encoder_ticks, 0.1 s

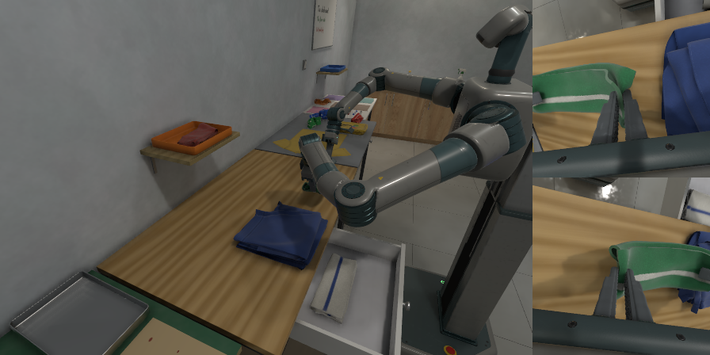R joints 95 35 -116 103 -78 45 -120, 591 -80 877, 0 41 -91, 0 91 41, 12. L joints 61 42 -66 104 83 -79 57, 590 135 875, 0 -40 -92, -1 92 -40, 9. Torso joints 714. Base. Camera 330 1144 1479, 38 -79 -48, -90 -43 -1
3132,2441,730,3221,1158,2561,687,12,2741,2521,1299,3232,2993,1152,2691,9,714,0,0,2048

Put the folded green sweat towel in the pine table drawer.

3136,2439,729,3227,1153,2559,695,6,2739,2527,1301,3238,2994,1154,2693,6,714,-1,1,2048
